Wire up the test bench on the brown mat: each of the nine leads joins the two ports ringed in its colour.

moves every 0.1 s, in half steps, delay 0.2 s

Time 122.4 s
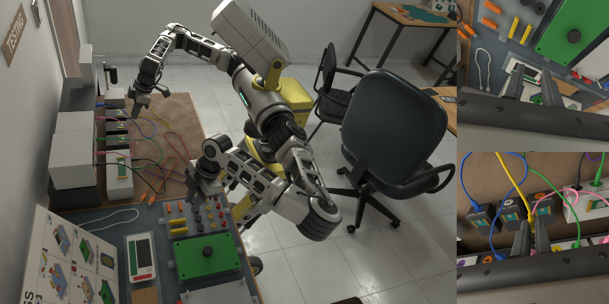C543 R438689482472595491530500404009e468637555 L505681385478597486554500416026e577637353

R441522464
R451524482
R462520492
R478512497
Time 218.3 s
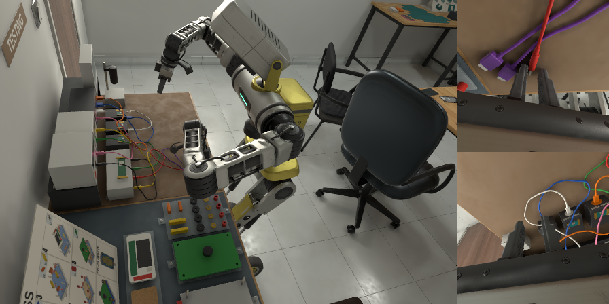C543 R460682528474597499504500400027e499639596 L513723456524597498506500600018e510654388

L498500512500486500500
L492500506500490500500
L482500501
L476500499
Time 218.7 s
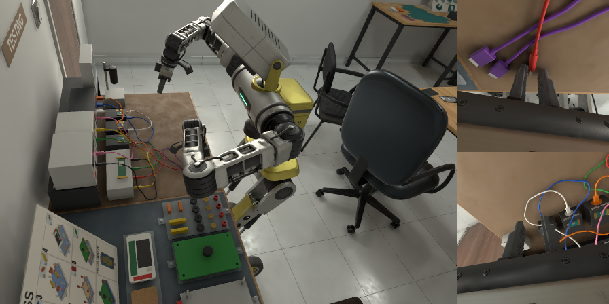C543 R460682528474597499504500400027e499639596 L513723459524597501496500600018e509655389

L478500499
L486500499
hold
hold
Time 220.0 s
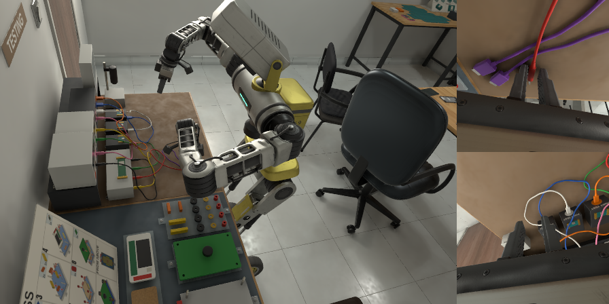C543 R460682528474597499504500400027e499639596 L507723459524597502494500600018e509655389

hold
hold
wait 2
L500484500
L500466498500504500500
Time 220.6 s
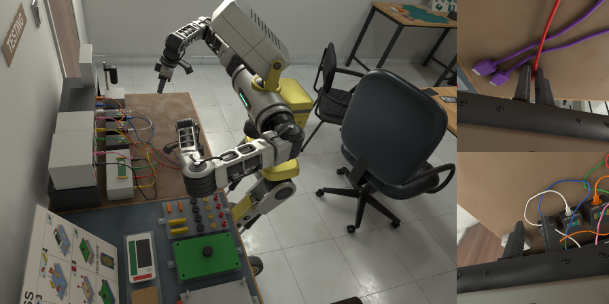C543 R460682528474597499504500400027e499639596 L507723459524597502494500600009e509655389

L498458494500518498500
L496458488500534498500
L495458482500550500500
L493458478500562500500
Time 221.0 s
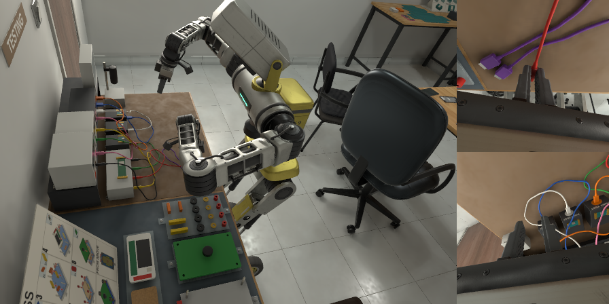C543 R460682528474597499504500400027e499639596 L507718458524597500500500600009e509652388

L493460476500566500500e494466506
L491462476498566498500e496462506
L485464475498568500500e498470504
L479466473500568500500
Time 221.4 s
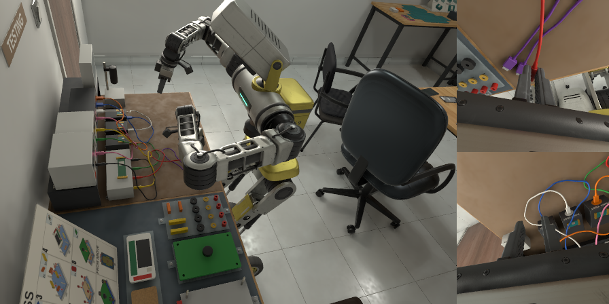C543 R460682528474597499504500400027e499638596 L506709454523597490540499591009e508645389

L471470469500566498500
L465474467498566498500
L459476466498566500500
L457478466500566500500
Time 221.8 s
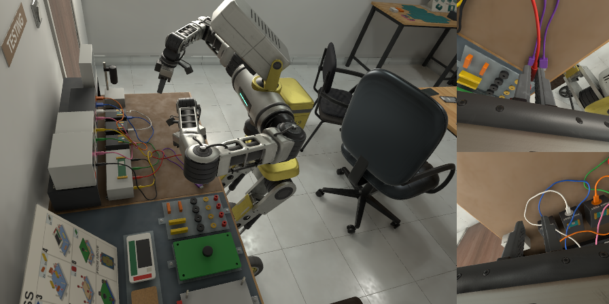C543 R460682528474597499504500400027e499639596 L500701447515597479582500557009e509639389

L457478466500564500500
L459478468500564500500
L459478468500564500500
L457480466498566500500
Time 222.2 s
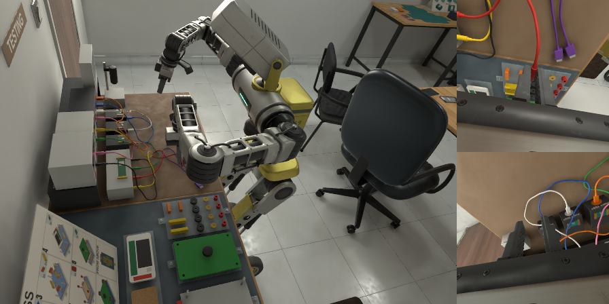C543 R460682528474597499504500400027e499639596 L492697441505597475598500518009e511637386

L453480466498566500500
L451480468500564500500
L445484470500562500500
L437488470498560502500
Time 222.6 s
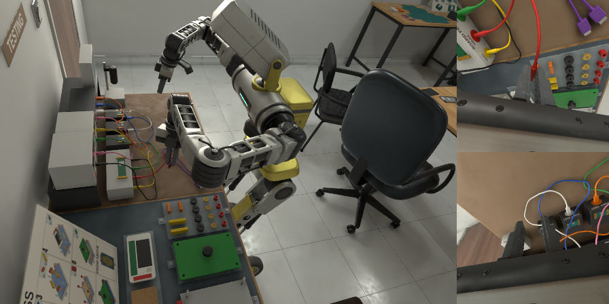C543 R460682528474597499504500400027e500639596 L483692434493596475596500471009e515634381

L427492471498558502500
L421496473500556500500
L417498475500554500500
L413500475498554502500
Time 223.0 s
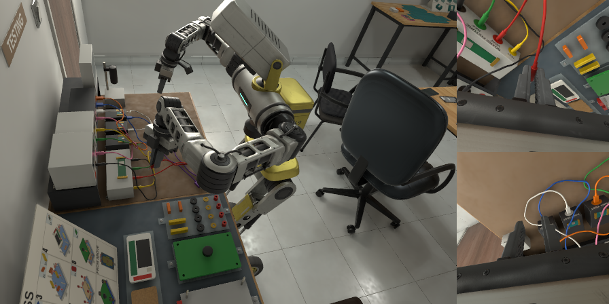C543 R460682528474597499504500400027e500639596 L470689427482596480574500433009e518634377

L415500475498550502500
L419504477500544502500
L429512481500532502500
L439520484500520502500
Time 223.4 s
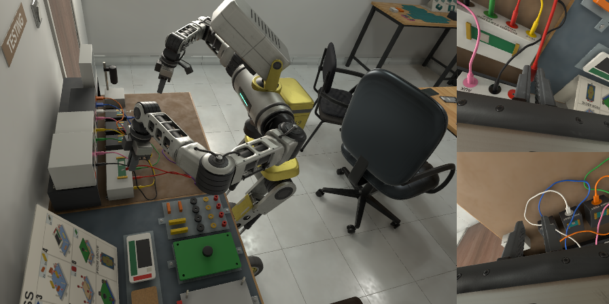C543 R460682528474597499504500400027e500639596 L452689422476596488544500410009e517636378

L453522488
L466520489
L480510495
hold
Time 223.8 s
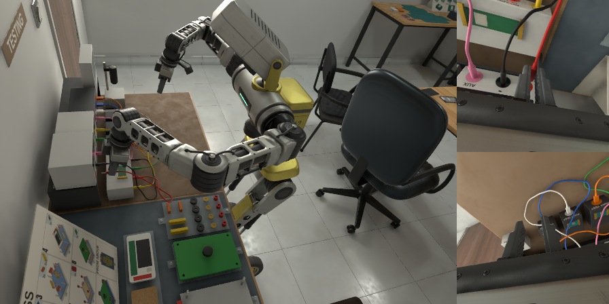C543 R460682528474597499504500400027e499639596 L439693418473596492529500404009e513639382

hold
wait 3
L502500502
hold
hold
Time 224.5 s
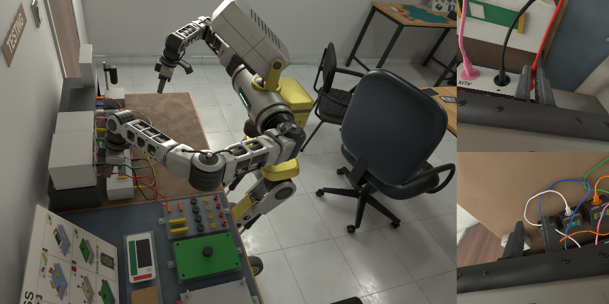C543 R460682528474597499504500400027e499639596 L436694417473596492529500404009e512640383

hold
L498500500
L494500500500502498500
L492502498
L490502496
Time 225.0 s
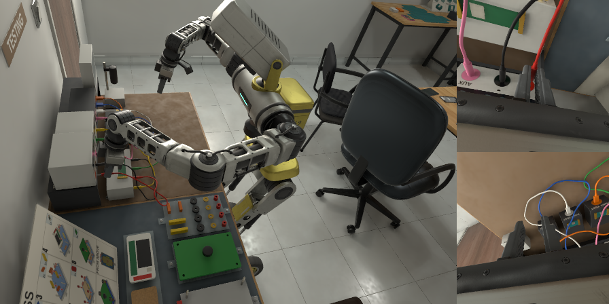C543 R460682528474597499504500400027e499639596 L436694418473596492529500404009e512640383

L488500496
L486498495
L486500493
L488500492
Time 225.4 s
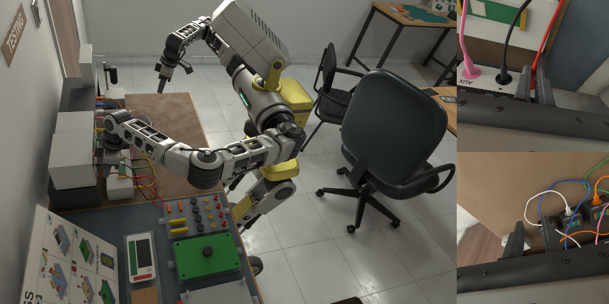C543 R460682528474597499504500400027e500639596 L434694418474596493528500404009e511641386

L486500493
L484500491
L482500491
L480500491
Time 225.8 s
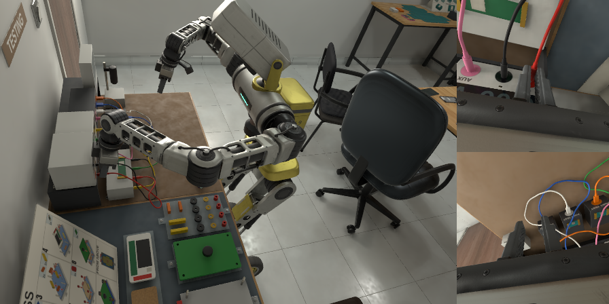C543 R460682528474597499504500400027e500638596 L432694417475597493527500404009e510641387

L480500491
L476500489
L471500487
L467500485
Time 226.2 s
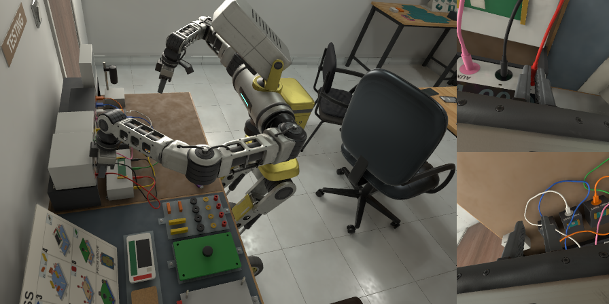C543 R461682528474597499504500400027e499639596 L432694417476597493528500404009e509641388

L496504498500500500500
hold
L498504500
hold
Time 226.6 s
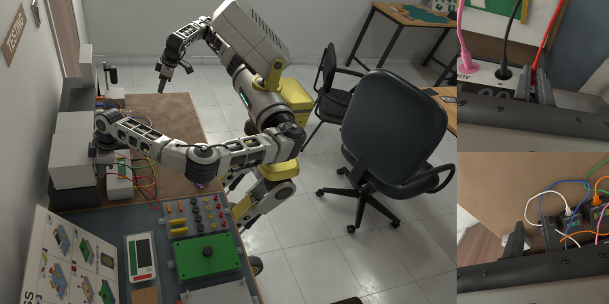C543 R460682528474597499504500400027e500639596 L431694417478597493528500404009e508641389

hold
hold
L500500500500500500500
hold
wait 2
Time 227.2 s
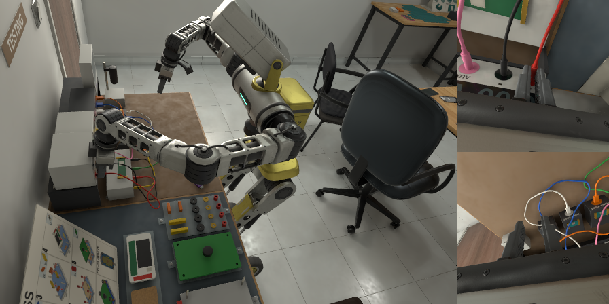C543 R460682528474597499504500400027e499639596 L431694417478597493528500404009e508641389

L500500500500500500512
hold
hold
hold
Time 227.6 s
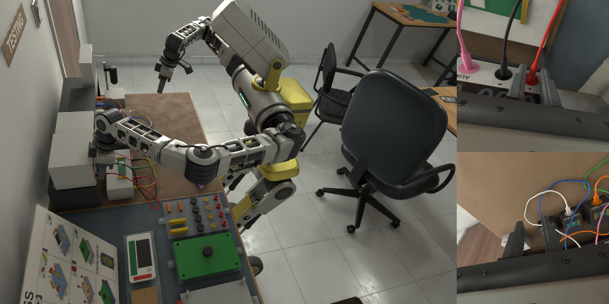C543 R460682528474597499504500400027e499639596 L431694417478597493528500404021e508641389

hold
R506502494500508500505 L506488502
R511506486500520500500 L516474505
R519510471500536502500 L541468512500498500500
R524514461500552502500 L567470515500494500505
R528516455500560502500 L590480506500492500500
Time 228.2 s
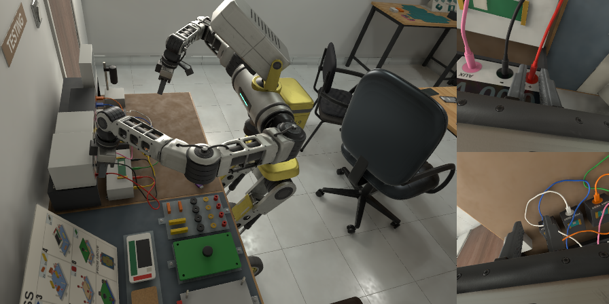C543 R462683526474597502494500400032e496637593 L434691418478597493528500404021e510638386

R532516453500564502500 L606490492500490500500
R532518451502566502500e433476425 L611494464500488500500
R532518451502568502500e439476418 L608492442502488500500
R532518451502568502500e445484418 L605492430502488500500
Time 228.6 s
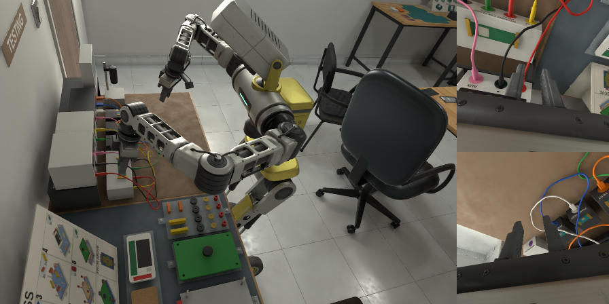C543 R467686518475596511458500409032e485634584 L450687419478597492533499405026e518636377

R532516451500566502500e455488420 L603492428500488500500
R532516453500566502500 L603492428500488500500
R532518453502566502500 L603494428500488498500
R532518451502566500500 L603492426500488498500
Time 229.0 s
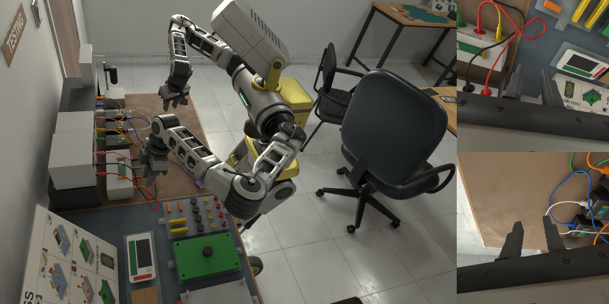C543 R474690507483596523420500440032e473630566 L472685405477597490541500409026e538636361

R530518451500566500500 L603492428500488500500
R532518453500566502500 L599492432498488500500
R532518453502566502500e488504444 L590492438498490500500
R532518453502566500500e492504448 L566494453500492500500
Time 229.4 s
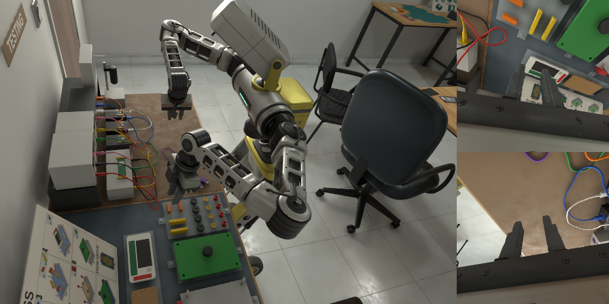C543 R481693497495595530401500484032e467631550 L494684390477597488548501412026e564639353

R530518451502566498500 L543498470
R530518451502566498500 L519500485500498498500
R530516451502566500500
R532516453502566500500
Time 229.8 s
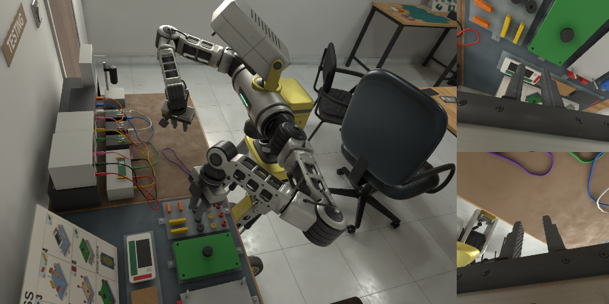C543 R487697487510595531405500532032e465632539 L509682380477597487553501415026e583642353

R532518453500566500500
R532518453500566498500
R532518451500564498500
R530518451502564498500
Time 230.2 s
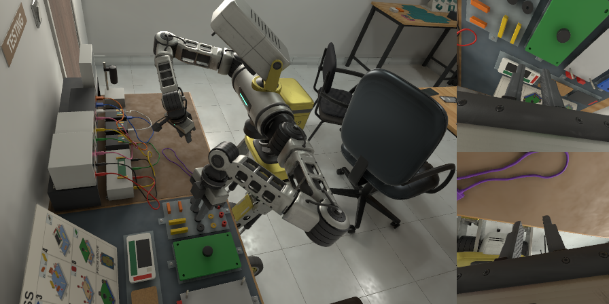C543 R494701476524594523431500572032e465635533 L510682379478597486554500416026e584642353

R532518451502566498500
R532518453500566498500e501500484
R532518453500566498500e501496486
R530516453500566498500e501504484
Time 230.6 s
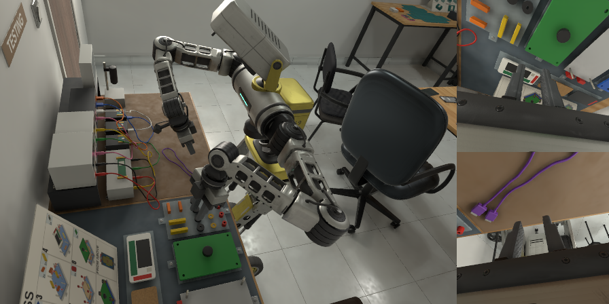C543 R501705466534594510472500596032e464638529 L509682379478597486554500416026e584642353

R530516453500566498500e501504484
R530516453498564498500
R528516457498558498500
R521510469500544500500 L500498500
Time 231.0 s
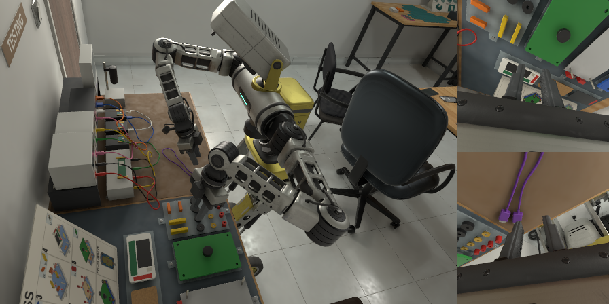C543 R509709455536593491525500597032e465638524 L509683379478597486554500416026e584642353

R513506479500528500500
R506502490500514500500
hold
hold
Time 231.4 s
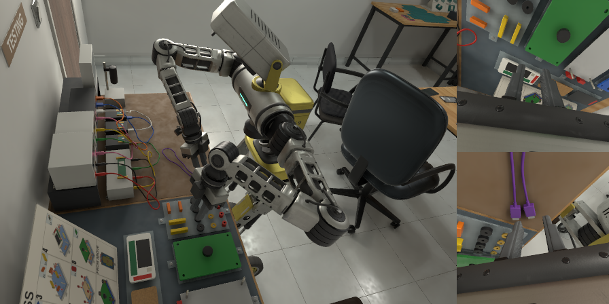C543 R512711448532593481552500586032e465637521 L510682379478597486554500416026e584642353

R498506502504500506481
R494514502509500516500
R490526504517502529500
R486534507524502539500
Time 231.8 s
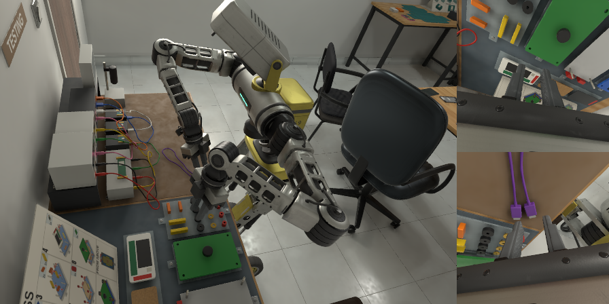C543 R512711449530593482552500585032e466636520 L509682379478597486554500416026e584642353

R486536507523502537500
R488536504517502527500
R492534504511502516500
R498530502
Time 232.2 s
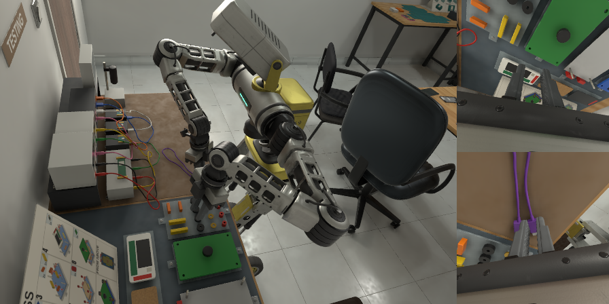C543 R510718449507600495553500585013e471630506 L510682379478597486554500416026e584642353

R500518500
hold
R500500500
hold
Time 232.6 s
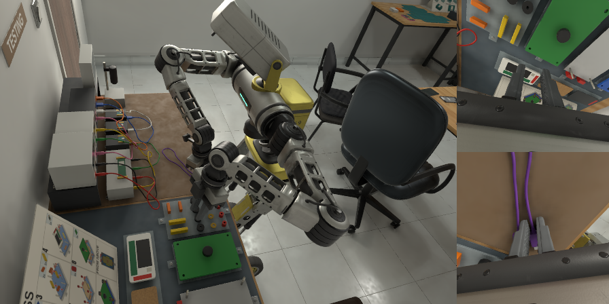C543 R509724450500600500554500584013e473632500 L509682379478597486554500416026e584642353

R500500500500500500529
hold
hold
hold
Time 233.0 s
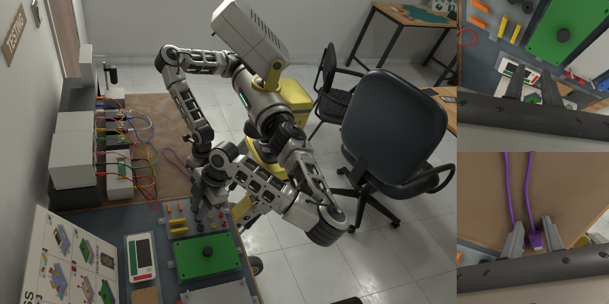C543 R509724450500600500554500584042e473632500 L509682379478597486554500416026e584642353

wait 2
R510500494
R520498487500500498500
R521498485496498494500
R514498489492498488500
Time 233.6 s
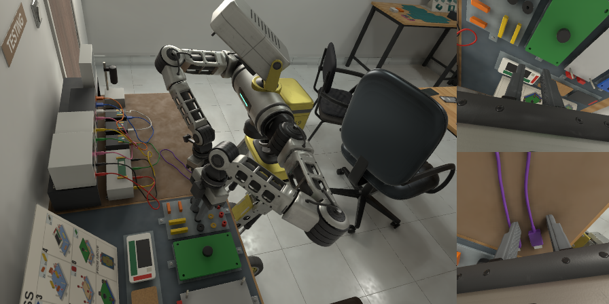C543 R510724449500600500554500584042e473632500 L509682379478597486554500416026e584642353

R508500496489500484500
R506498498489502480500
R504498496487500480500
R504498498487500480500
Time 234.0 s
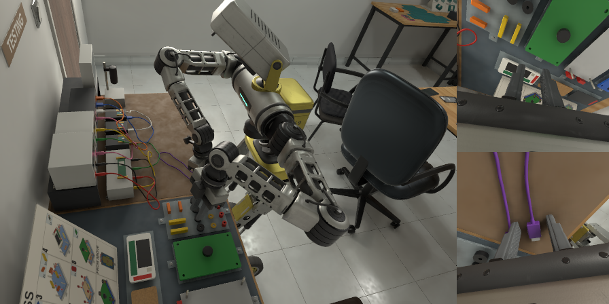C543 R513724447509599494554500584042e472634501 L509682379478597486554500416026e584642353

R504498498487500480500
R504498498487500480500
R502498498487500482500
R502500498489500484500
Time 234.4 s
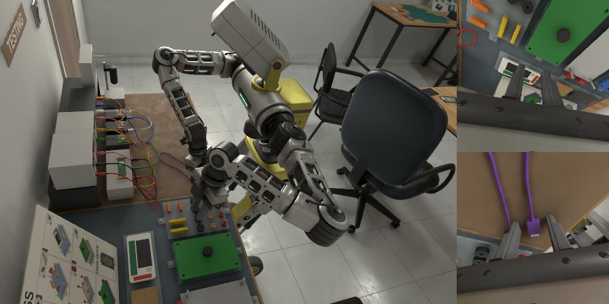C543 R514723447525595484554500584042e467640512 L509682379478597486554500416026e584642353

hold
R500500500
hold
hold
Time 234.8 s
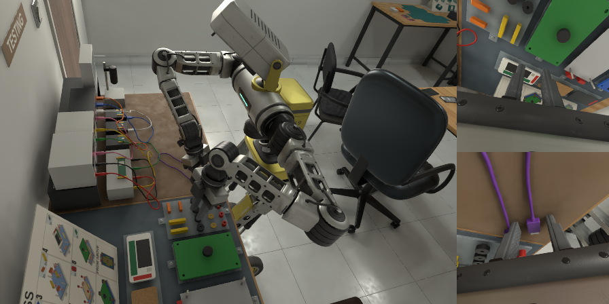C543 R514723446532593480554500584042e466643516 L509682379478597486554500416026e584642353

R500500500500500500460
R500500500500500500460
R500500500500500500463
hold
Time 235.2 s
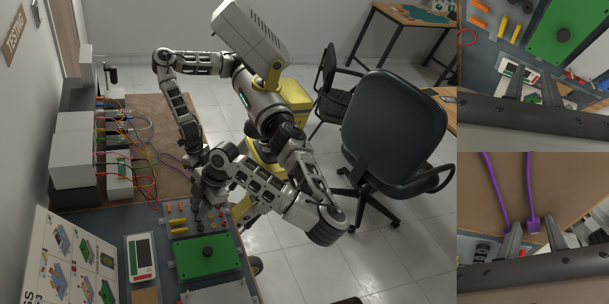C543 R514723446532593480554500584022e466643516 L509682379478597486554500416026e584642353

hold
hold
R504484502
R508468508500496500500
R511460524500484500500
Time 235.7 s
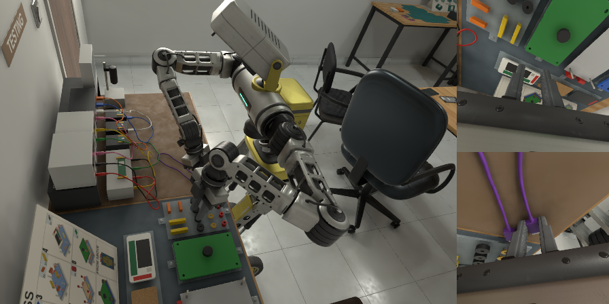C543 R514723447532593480554500584019e466643516 L509682379478597486554500416026e584642353

R512462542500472500500
R510460560500462500500
R511460572502452498500
R511460576502448498500
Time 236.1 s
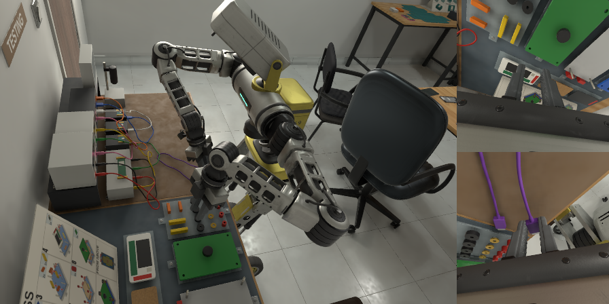C543 R517715453534593484541501591019e465639520 L509682379478597486554500416026e584642353

R509462578500448500500
R503466578500446500500
R497472576502444500500
R487478575502444500500
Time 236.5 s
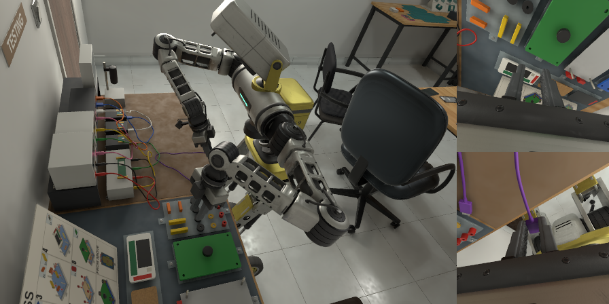C543 R518705471537593499500501600019e465635533 L510682379478597486554500416026e584642353

R479484575500444500500e506488542
R469492573500444500500
R463498570500444500500
R459500568502444500500
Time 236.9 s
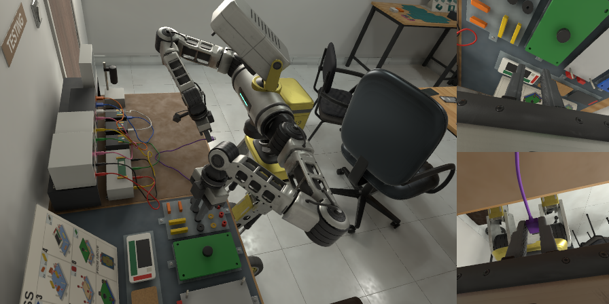C543 R515702485535593513465500594019e465633540 L509682379478597486554500416026e584642353

R457500570502444500500
R457500568500444500500
R455502566500444500500
R452504564500444500500
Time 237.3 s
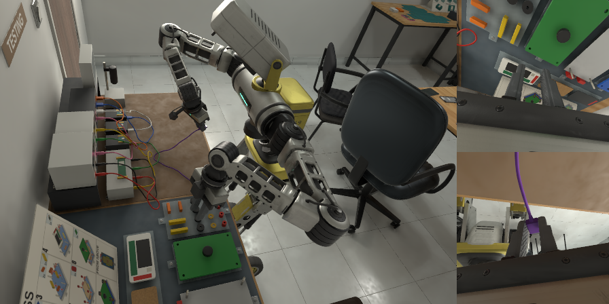C543 R506702500527593526430500572019e467633550 L510682379478597486554500416026e584642353

R448506562500444500500
R446510560500444502500e520498551
R442512556500446502500e524498547
R440514554500446500500
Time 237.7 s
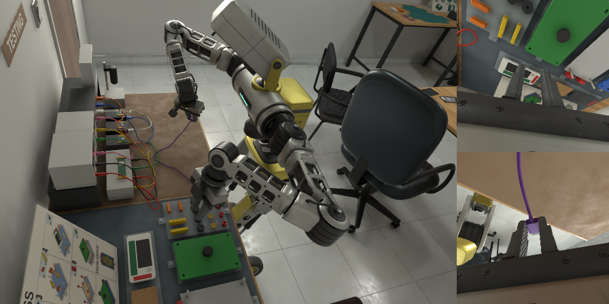C543 R496703513515593535408500538019e470634561 L509682379478597486554500416026e584642353

R438514552500444500500
R438514552500444500500
R440514552500444500500
R440514552500444500500
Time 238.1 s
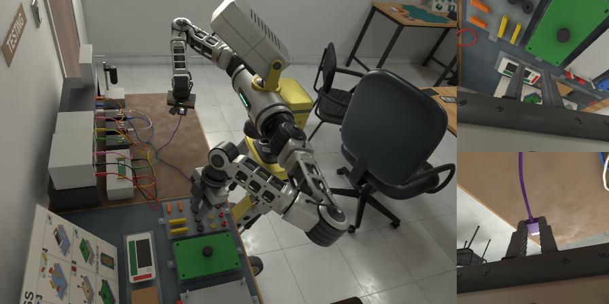C543 R483706525500593537400500499019e476635572 L509682379478597486554500416026e584642353

R440514552500444502500
R440512552500444502500
R442510552500444500500
R444508550500442500500
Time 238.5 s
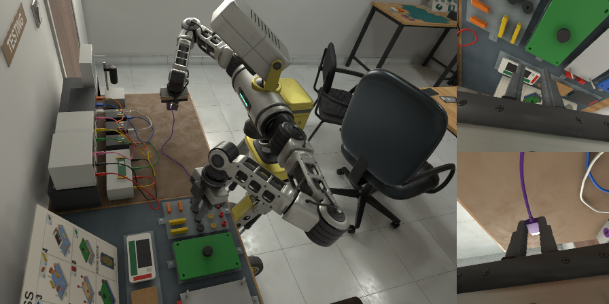C543 R470709536485593534408500460019e486638585 L509682379478597486554500416026e584642353

R446510552500442500500
R446508552500442500500
R446508552500442502500
R446506550500440502500
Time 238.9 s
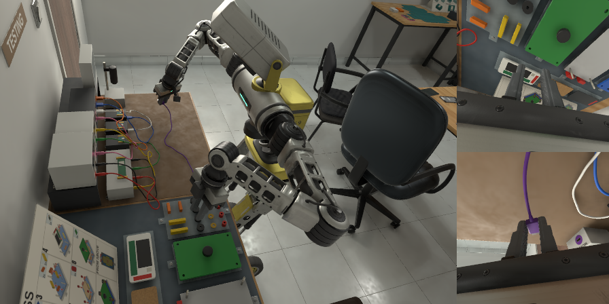C543 R458711547472593525433500426019e501643597 L509682379478597486554500416026e584642353

R446508548502440500500
R442510540502440500500
R439512526500440500500
R432514509500440500500
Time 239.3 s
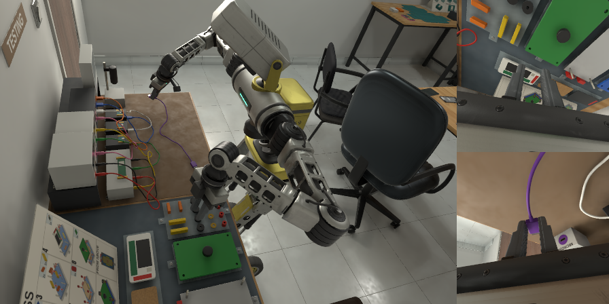C543 R445713559464593509475500403019e515648603 L510682379478597486554500416026e584642353

R430516493500442500500
R433516485500448502500
R441516482500456502500
R453514484500472500500
